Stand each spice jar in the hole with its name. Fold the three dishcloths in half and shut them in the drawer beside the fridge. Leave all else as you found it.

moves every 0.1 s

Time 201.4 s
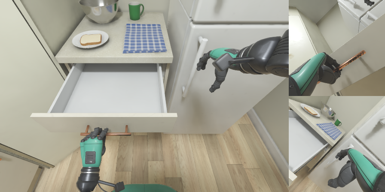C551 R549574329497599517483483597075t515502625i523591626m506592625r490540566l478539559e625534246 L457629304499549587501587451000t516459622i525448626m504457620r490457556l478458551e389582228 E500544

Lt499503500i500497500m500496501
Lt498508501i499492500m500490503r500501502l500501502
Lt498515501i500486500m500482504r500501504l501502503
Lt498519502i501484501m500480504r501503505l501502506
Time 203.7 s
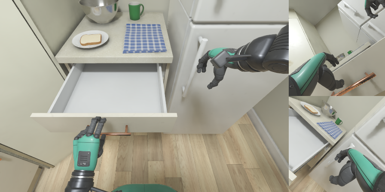C551 R549575330498599514483486597054t515512625i524581626m506580625r490540566l478539559e624534248 L462608298503551586498586449052t515487624i523419626m506420626r490459566l479461560e383574226 E500544

R499502503t501508499i500495499m500496499r500500499l501500499 L509467517498504500500
R500501503498500500500t500501500i500499500m500499500r500500501l501500501 L505476527496503501500
R500501502m500501500 L501483535494503501500
R500501502499500500500i500502500r500500501 L499488540493503500500e497491519
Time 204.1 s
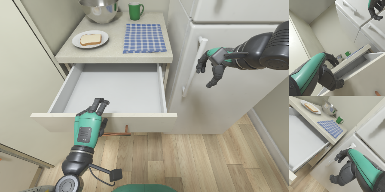C551 R549576331498599511483488598051t515514625i524580626m506580625r490540566l479539560e623535250 L464599311507557582494582443052t515487624i523420626m506420626r490459566l479461560e380570231 E500544

R500502502498500500500 L498490543493502500500
R500502503 L498490544492502501500
R500501503499500499500 L497490540491502501500
R500501502498500499500 L495490535489501501500
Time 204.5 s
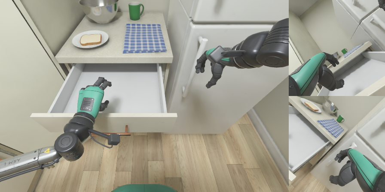C551 R549577332499600509482491598052t515513625i524580625m506580625r490540566l479539560e623535251 L463596329508567573492574433052t515487624i523420626m506420626r490459566l479461560e380568239 E500544

R500501502498500500500 L493489527487501502500
R499501502 L491487520485501502500
R499502502499500500500 L490487515484501502500
R500502502498500500500 L490487513483501502500
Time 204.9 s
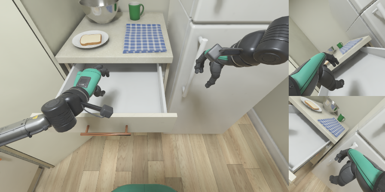C551 R549578333499600506482493598052t515513625i524580625m506580625r490540566l479539560e622535253 L459591337507582556488557418052t515487624i523420626m506420626r490459566l479461560e379562245 E500544

R500502502498500499500 L489487514483501502500
R500501503498500499500 L490487514483501502500
R500501503 L490487511483501502500
R500501502499500500500 L490488506483501503500e501486515
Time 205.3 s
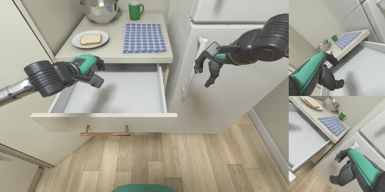C551 R549578334500600504482496598052t515513625i524580625m506580625r490540566l479539560e622535255 L454586341504594534486534407052t515487624i523420626m506420626r490459566l479461560e379556251 E500544

R500502502498500500500 L490488502483501503500
R500502502 L491488498483501502500
R500501502499500500500 L492489496484501502500
R500501502499500500500 L492490496486501502500
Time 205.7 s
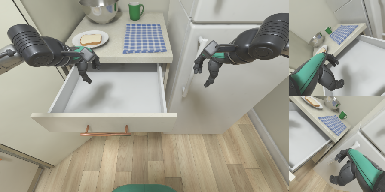C551 R549579335500600502482498598052t515513625i524580625m506580625r490540566l479539560e621535256 L450581340501599510483510402052t515487624i523420626m506420626r490459566l479461560e380552257 E500544

R500501502499500500500 L493493497489501502500
R500501501499500500500 L495494498492500502500
L497496499495500501500
hold
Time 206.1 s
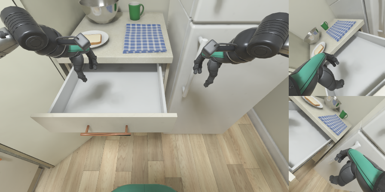C551 R549580336500600500482500598052t515513625i524580625m506580625r490540566l479539560e621535257 L448580339500600499483499402052t515487624i523420626m506420626r490459566l479461560e381551260 E500544

hold
hold
B500499498
B501498493
B501495486
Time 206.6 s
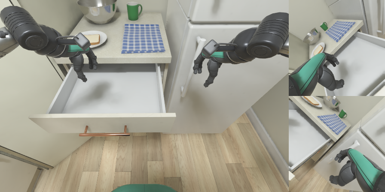C551 R549579336500600501482499598052t515513625i524580625m506580625r490540566l479539560e620536258 L448580339500600500483500402052t515487624i523420626m506420626r490459566l479461560e381551260 E500544

B501493479
B502490472
B503488466
B503486460
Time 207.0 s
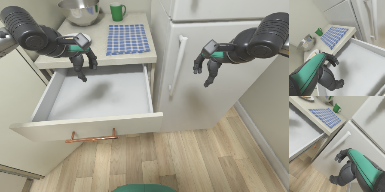C551 R549580336500600500482499598052t515513625i524580625m506580625r490540566l479539560e619535259 L448580339500600500483499402052t515487624i523420626m506420626r490459566l479461560e380551258 E500544

B503485454
B504482448
B504480443
B504479438
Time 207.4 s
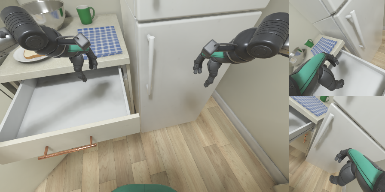C551 R549580336500600500482500598052t515513625i524580625m506580625r490540566l479539560e619535259 L448580339500600499483499402052t515487624i523420626m506420626r490459566l479461560e379551257 E500544

B504477433
B505475430
B505474426
B505474423
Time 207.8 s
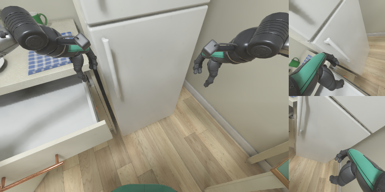C551 R549580336500600500482500598052t515513625i524580625m506580625r490540566l479539560e618535260 L448580339500600499483499402052t515487624i523420626m506420626r490459566l479461560e379551256 E500544

B505473420
B505472418
B505471417
B505471416
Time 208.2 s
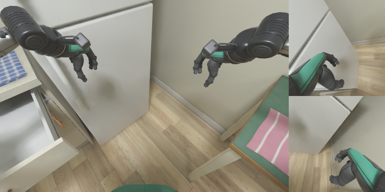C551 R549580336500600500482500598052t515513625i524580625m506580625r490540566l479539560e618535260 L448580339500600499483499402052t515487624i523420626m506420626r490459566l479461560e378551256 E500544

B505471416
B505471416
B505471417
B505471418
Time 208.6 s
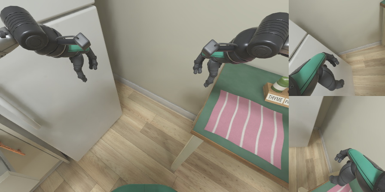C551 R549580336500600500482500598052t515513625i524580625m506580625r490540566l479539560e618535260 L448580339500600499483499402052t515487624i523420626m506420626r490459566l479461560e378551256 E500544

B505472420
B505473423
B504474426
B504476429
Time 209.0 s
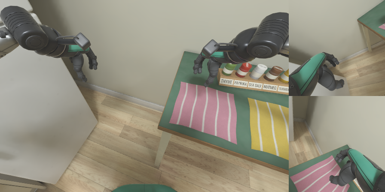C551 R549580336500600500482500598052t515513625i524580625m506580625r490540566l479539560e618535260 L448580339499600499483499402052t515487624i523420626m506420626r490459566l479461560e379551256 E500544

B504477433
B504478437
B504480442
B504482447
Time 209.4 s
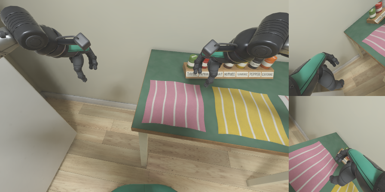C551 R549580336499600500482499598052t515513625i524580625m506580625r490540566l479539560e618535259 L448580339499600499483499402052t515487624i523420626m506420626r490459566l479461560e379551257 E500544

B504484453
B503486459
B502488465
B502490472
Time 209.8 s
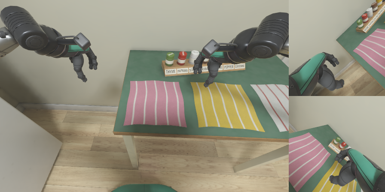C551 R549580336499600500482499598052t515513625i524580625m506580625r490540566l479539560e619535258 L448580339499600499483499402052t515487624i523420626m506420626r490459566l479461560e380551259 E500544

B502493478
B501495485
B501497492
hold
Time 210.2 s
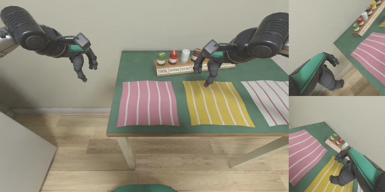C551 R549580336500600500482499598052t515513625i524580625m506580625r490540566l479539560e620535257 L448580339499600499483499402052t515487624i523420626m506420626r490459566l479461560e381551260 E500544

hold
hold
hold
hold
R497505501t500496499i500504500m500504500 L505505500t500504500i500496500m500496500
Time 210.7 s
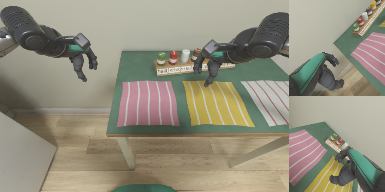C551 R549580336500600500482499598052t515513625i524580625m506580625r490540566l479539560e621535257 L448580339500600500483499402052t515487624i523420626m506420626r490459566l479461560e381551260 E500544

R493511503 L510511501
R489518505500499500500t500497500 L516517501500501500500
R486522506 L520522502
R485526507500499500500 L523526502
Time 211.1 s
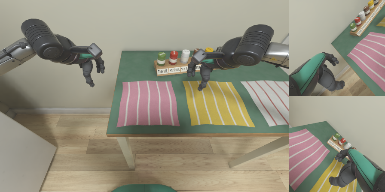C551 R545587338500600500482500598060t515509624i524584625m506584625r490540566l479539560e618538261 L454587339499600499482499402060t515491624i523416626m506416625r490459566l479461560e384555263 E500544

R483528508 L525527502500501500500
R482529508500499500500 L526528501
R482529507 L526529502501501499500
R483529507500499500500 L525529502
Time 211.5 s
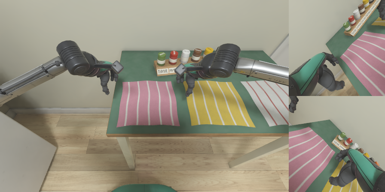C551 R537600341500600500480500598060t515509625i524584625m506584625r490540566l479539560e613543269 L465599340500600499480499402060t515491624i523416626m506416625r490459566l479461560e391562268 E500544

R484529507 L524529501
R486528505501499500500 L520528501
R489525503 L516526500
R492520501 L511520500501501500500
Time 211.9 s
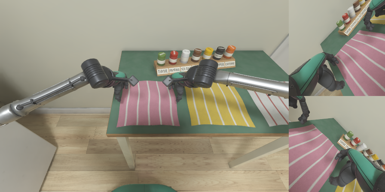C551 R531612343500600500479500598060t515509625i524584625m506584625r490540566l479539560e608549273 L474611340500600500480500402060t515491624i523416626m506416625r490459566l479461560e398569270 E500544

R494514500 L507515500e504504501
R498507500 L503508500500500500500
hold
hold
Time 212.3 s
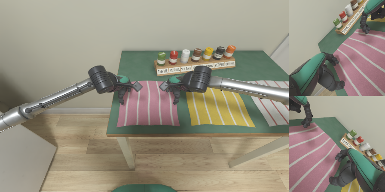C551 R529616343500600500479500598060t515509625i524584625m506584625r490540566l479539560e607551274 L476616341500600500480500402060t515491624i523416626m506416625r490459566l479461560e399570270 E500544

R500499500
L500500500
R500501500 L500501500
R500503500 L501503500
R500505500 L501505500
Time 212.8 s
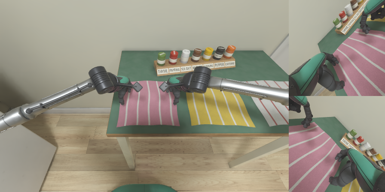C551 R529617344500600500479500598060t515509625i524584625m506584625r490540566l479539560e607551274 L476617341500600500480500402060t515491624i523416626m506416625r490459566l479461560e399571270 E500544

R500506500 L501506500
R500506500 L500507500
R500506500 L500507500
R500505500 L501505499
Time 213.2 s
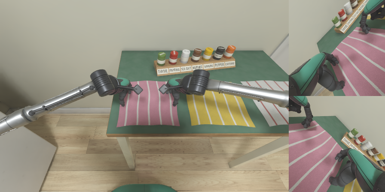C551 R529620344500600500479500598060t515509625i524584625m506584625r490540566l479539560e606552274 L477620341500600500480500402060t515491624i523416626m506416625r490459566l479461560e400572270 E500544

R500504500 L501504499
hold
hold
hold
R500501499 L500500500
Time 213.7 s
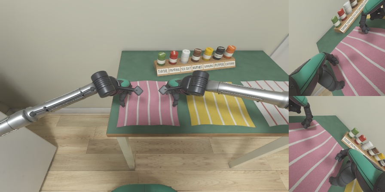C551 R529620344500600500479500598060t515509625i524584625m506584625r490540566l479539560e606553274 L477620341500600500480500402060t515491624i523416626m506416625r490459566l479461560e400572270 E500544

R500502499 L500502500
R500503500 L500503500
R500503500 L500503500
R500503500 L500503500
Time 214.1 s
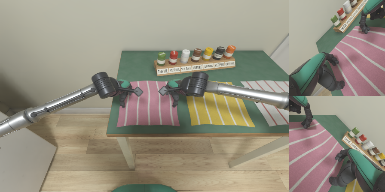C551 R529621344500600500479500598060t515509624i524584625m506584625r490540566l479539560e606553274 L477622341500600500480500402060t515491624i523416626m506416625r490459566l479461560e400573270 E500544

R500503500 L500503500
L500503500
Rm500501501 L500503501
L500503501
Rt501500500 Lm500499500
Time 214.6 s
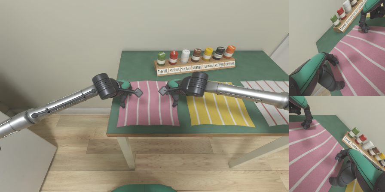C551 R529621344500600501479499598060t515509624i524584625m506584625r490540566l479539560e606553275 L477623341500600500480500402060t515492624i523416626m506417625r490459566l479461560e400573270 E500544

R500504500
Lm500498500
Rt501501500m501502501 Lt501499501
Rt500505500i500495500m500495500 Lt501494500i500504499m500505500
R500503499 L500503500i500504500m500505500
Ri500495500 Lt501495500i500505500
